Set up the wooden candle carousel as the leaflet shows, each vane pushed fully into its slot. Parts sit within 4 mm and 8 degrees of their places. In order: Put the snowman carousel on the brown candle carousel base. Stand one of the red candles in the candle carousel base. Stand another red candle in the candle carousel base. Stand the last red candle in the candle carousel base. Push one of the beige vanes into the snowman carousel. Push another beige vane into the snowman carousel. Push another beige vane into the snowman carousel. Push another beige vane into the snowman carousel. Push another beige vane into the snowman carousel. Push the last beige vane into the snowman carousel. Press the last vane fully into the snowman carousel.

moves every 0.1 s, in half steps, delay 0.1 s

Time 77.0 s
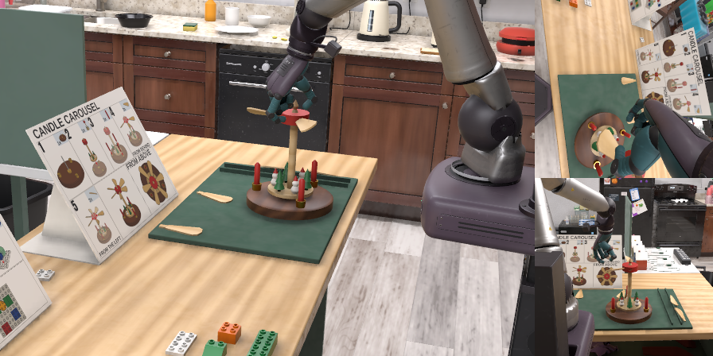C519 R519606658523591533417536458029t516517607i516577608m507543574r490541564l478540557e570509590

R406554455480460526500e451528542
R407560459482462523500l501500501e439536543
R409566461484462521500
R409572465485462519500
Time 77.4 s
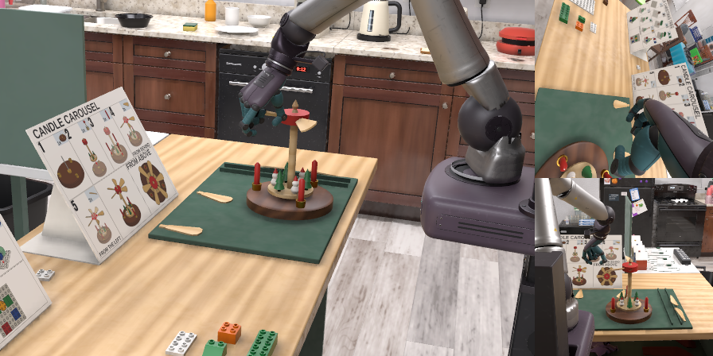C519 R504614651505596526424521438029t516517607i516577608m507543574r490540566l478540559e563513596

R411578469487462519500l500499501
R413582471489462517500
R416584472491464517500e429578546
R418588472493464517500e431584541
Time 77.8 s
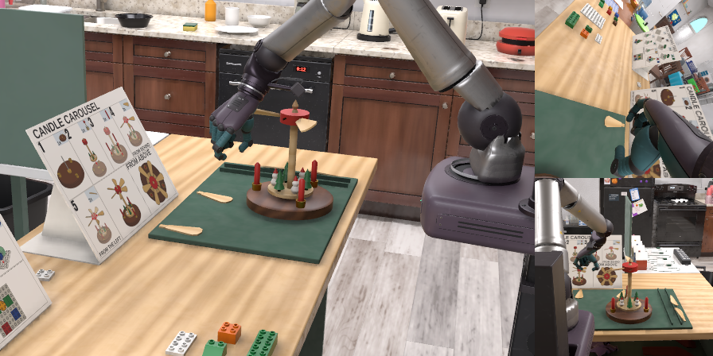C519 R487627645490598518439508421029t516517607i516577608m507543574r490540566l479539560e551523604

R422592476495466516500e435590539
R428594477497466516500e441592539
R440596482501468514500e448590534
R455592485503472514500e456582529
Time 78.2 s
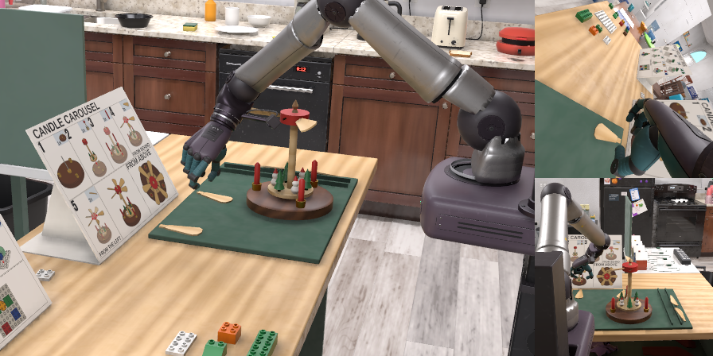C519 R472643640478597511457501410029t516517607i516577608m507543574r490540566l478539560e539538611

R475582492503480510500
R492568497
R500548498500496504500
R502530500
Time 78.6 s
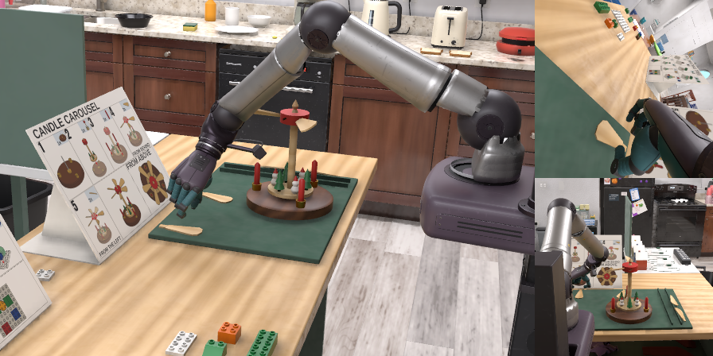C519 R466658638471595509470500405029t516517607i516577608m507543574r490540566l478539560e533550615

R502514500
R502506502
hold
hold
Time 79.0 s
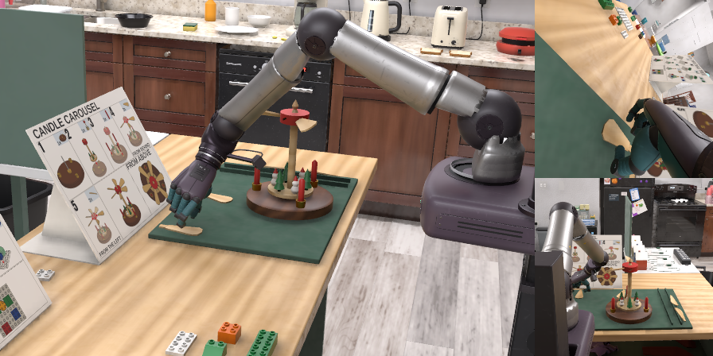C519 R465662638470595509470499405029t516517607i516577608m507543574r490540566l478539560e532553617

hold
R502510500
R502520500
R502526500
R500522500502500500500
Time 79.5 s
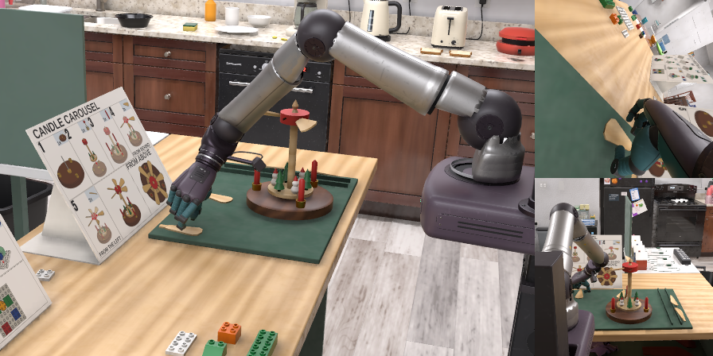C519 R465664638470595509470499405029t516517607i516577608m507543574r490540566l478539560e532554617

R502514500
hold
hold
hold
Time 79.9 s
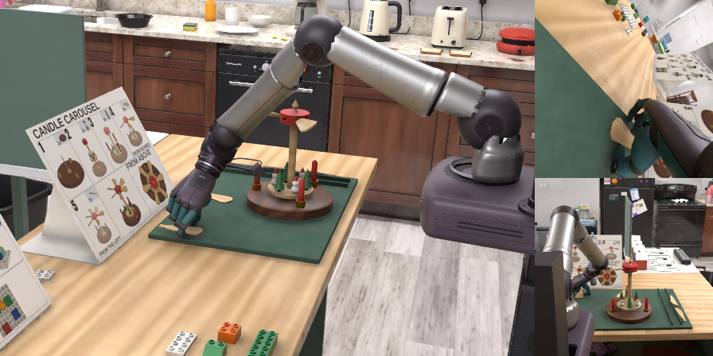C519 R465668638471595510470500405029t516517607i516577608m507543574r490540566l478539560e531556617

hold
Rt501506499i500495500
hold
Ri500495500
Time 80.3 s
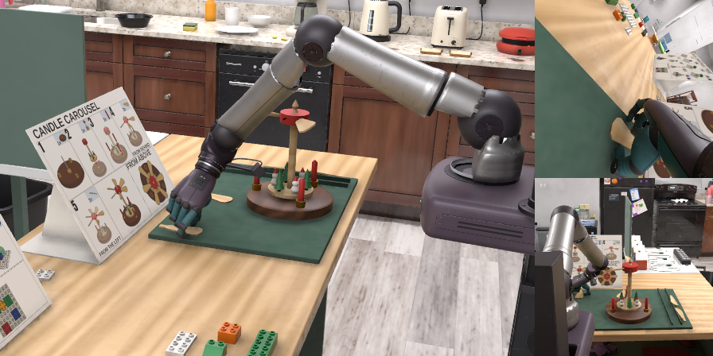C519 R465668638471595510470500405027t516518607i516576608m507543574r490540566l478539560e531556617

R502498500i501495500
Rt500501500i501495500
Rt500501500i501495500
Rt500499500i499500500
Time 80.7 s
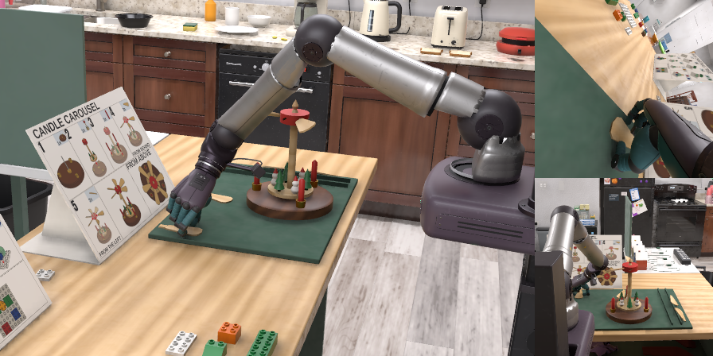C519 R465668638471595510470500405019t517522606i517569608m507543574r490540566l478539560e531556617

R502496500t500503499i500498499r500500499l501500499
R502488500t500506498i501495497m500500497r500500497l501500497
R502478500t500509498i501492497
R502468502m500500497r500500497l501500497e503486490
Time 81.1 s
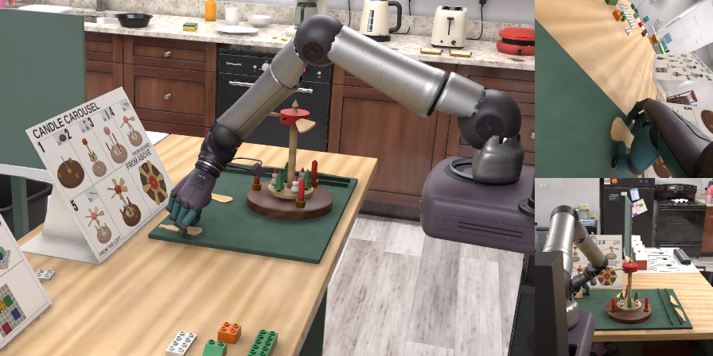C519 R465667638471595510470500405018t517523606i517569607m507543573r490540565l479539559e531556617

R504466502t501509497i502489496m500500497r500500497l501501497
R502470500m500500497r500500497
R502478500m500500497r500500497l500500498
R502486500m500500497r500500497l500500498
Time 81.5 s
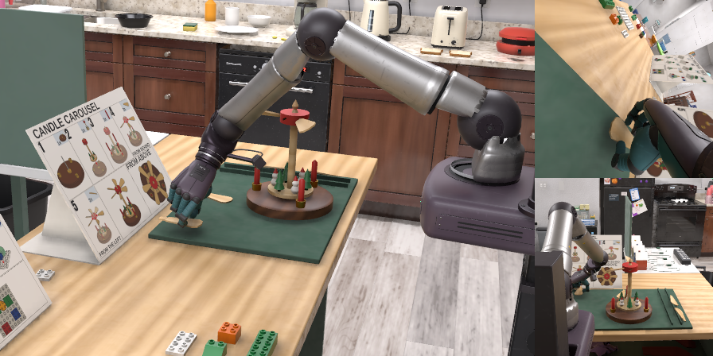C519 R466662638470595510470500405018t517523607i517569608m507544569r490540561l479540555e532552616

hold
R502496500t500510497m500500497r500501497l500501498
hold
hold
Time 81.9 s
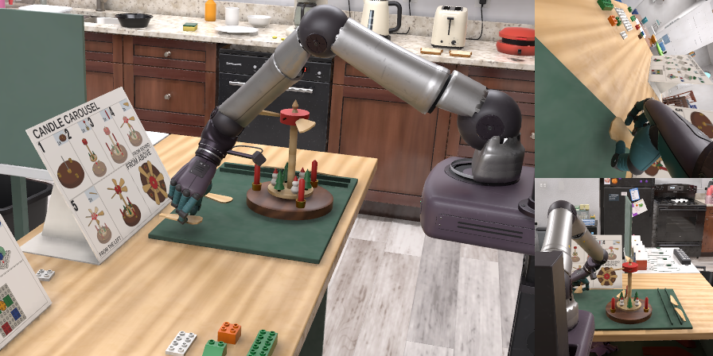C519 R465660638471595510470500405018t518523607i517569608m507544566r490540558l479540553e533551615

R502486500496506498500m500501498r500501499l500501499
R504470500492514497500
R506446502488528495500
R512428503483542491500r499502499
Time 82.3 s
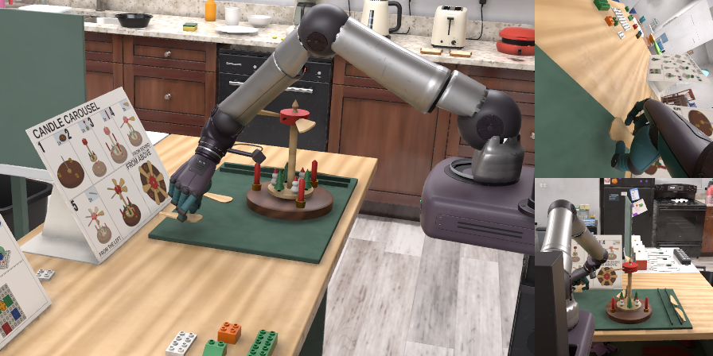C519 R465658638472596509467499406018t517523607i517568608m507544563r490541557l478541551e533550615

R519412509479554490500e535434481
R527404512479560488500e540428475
R535402517481562485500t500511496i502489496l500501500e546426470
R540406523483564483500e548426468
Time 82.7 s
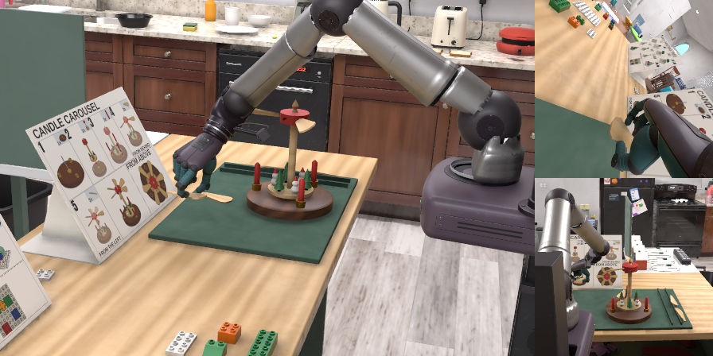C519 R468645639479598505441492420018t517523607i517568608m507545563r490543556l478541551e539539613

R544414527485564481500e548434466
R544420531487562481500i502489495e545442462
R547426533488562479500
R547432535490562477500
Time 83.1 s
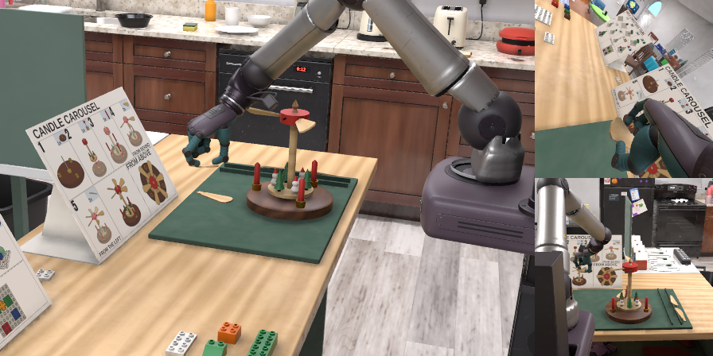C519 R476629643491600501414493449018t517523607i517568608m507545563r490543556l478542551e548526607

R547438537492562473500
R547446539496562470500
R547452539498560468500e510490451
R547458541500560468500e498502450
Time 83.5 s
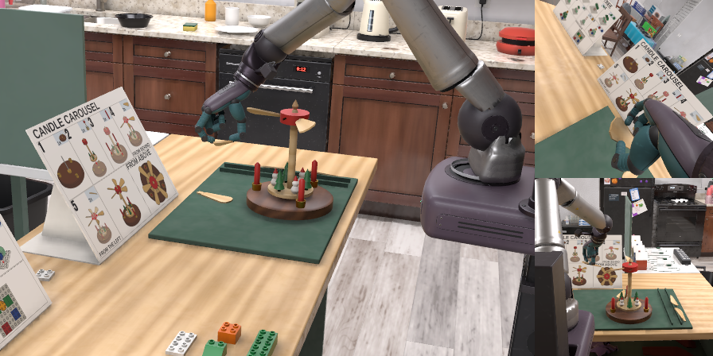C519 R484618649506600496401505485018t517523607i517568608m507545563r490543556l478542551e554520599

R545464541501558466500e486514451
R545470539505558463500e476524454
R541476537507556461500e465536457
R539482535509554461500
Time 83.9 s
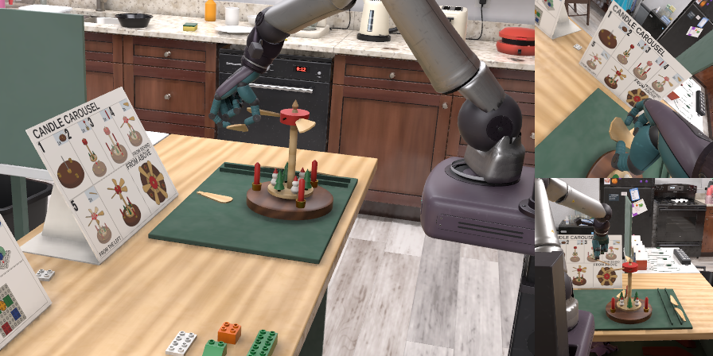C519 R493611656524597491405525520018t517523607i517568608m507545563r490543556l478542551e553521591

R533490534511550461500
R528496530511546461500
R528502528510536469500
R528506526508524479500
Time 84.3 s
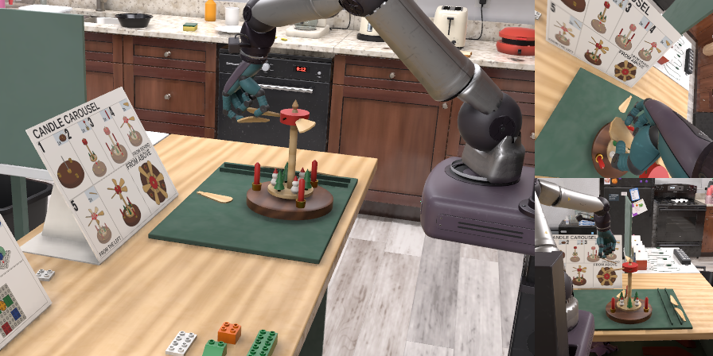C519 R499609662542590486425543550018t517523607i517568608m507545563r490543556l478542551e546529586

R528508524505512490500
R524508520
R515506513
R509502507
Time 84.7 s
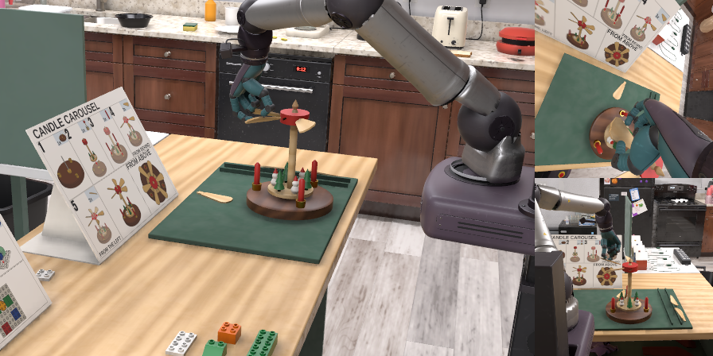C519 R504610666549586484435548559018t517523607i517568608m507545563r490543556l478542551e542533586

hold
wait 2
R504498502
R506498502
hold
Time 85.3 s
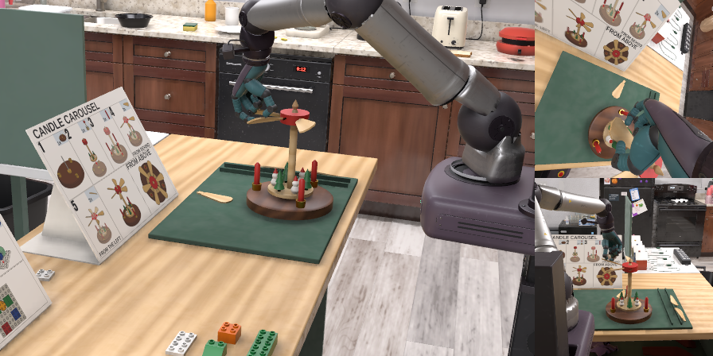C519 R505610667549586484435548559018t517523607i517568608m507545563r490543556l478542551e542533586

R508498501
R508500503
R508500505
R509500507
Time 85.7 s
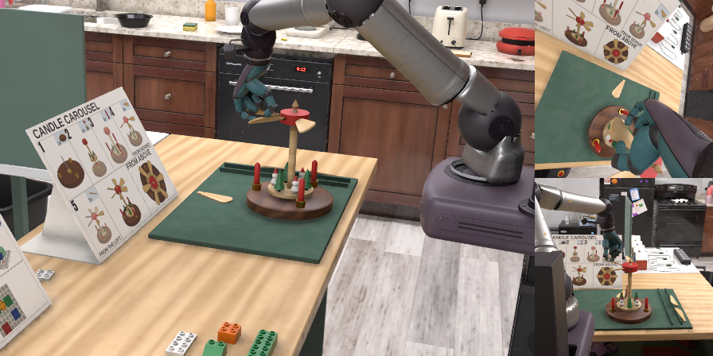C519 R506610667549586484435548559018t517523607i517568608m507545563r490543556l478542551e543532586

R509500507
R511500507e494506500
R508500505e494508498
R506500506e496506500
